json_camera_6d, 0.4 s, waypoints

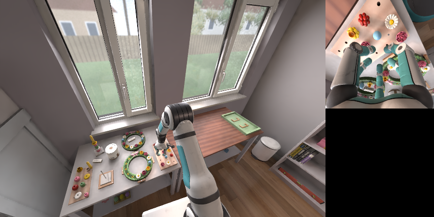R -11 379 952, -1 82 57, -96 15 -23, 44, tips 0 -30 147, 28 -9 147, 17 24 146, -18 24 146, -28 -9 146. Camera 965, 0 -82 -58
{"arm": {"position": [-0.011, 0.379, 0.952], "rotation": [0.275, 0.549, -0.789, -0.961, 0.153, -0.229], "gripper": 0.044, "thumb": [0.000, -0.030, 0.147], "index": [0.028, -0.009, 0.147], "middle": [0.017, 0.024, 0.146], "ring": [-0.018, 0.024, 0.146], "little": [-0.028, -0.009, 0.146]}}

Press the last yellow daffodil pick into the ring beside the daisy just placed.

{"arm": {"position": [0.051, 0.363, 1.009], "rotation": [0.429, 0.518, -0.740, -0.903, 0.241, -0.356], "gripper": 0.044, "thumb": [0.000, -0.030, 0.146], "index": [0.028, -0.009, 0.147], "middle": [0.017, 0.024, 0.146], "ring": [-0.018, 0.024, 0.146], "little": [-0.028, -0.010, 0.146]}}
